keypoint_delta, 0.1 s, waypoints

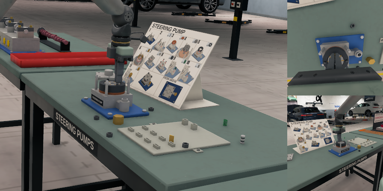R -62 369 1621, 0 100 0, 50 0 -87, 1. Base. Camera 460, 2 25 97, 100 -7 0

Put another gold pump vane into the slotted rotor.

R500500500494501511507501489
